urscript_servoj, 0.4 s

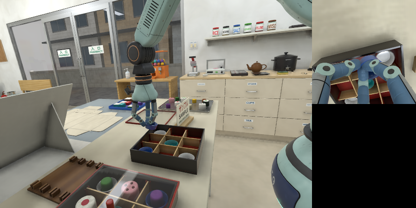R joints 13 31 105 3 38 120, 465 -113 88, 0 0 -100, -70 -71 0, 1, tips 0 -15 145, 6 1 146, -5 1 146. Torso joints 290. Base. Camera 206 392 320, 38 -88 -27, -92 -38 -7
servoj([0.2310, 0.5372, 1.8321, 0.0448, 0.6555, 2.0875])
rq_move(253)
set_thumb([0.000, -0.015, 0.145])
set_index([0.006, 0.001, 0.146])
set_middle([-0.005, 0.001, 0.146])
set_torso([0.290])
set_base([0.000, 0.000, 0.0000])

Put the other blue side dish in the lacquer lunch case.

servoj([0.3423, 0.3910, 2.1404, 0.0753, 0.5056, 1.9459])
set_thumb([0.000, -0.007, 0.142])
set_index([-0.008, -0.005, 0.138])
set_middle([0.008, -0.005, 0.138])
set_base([0.000, 0.000, 0.0001])
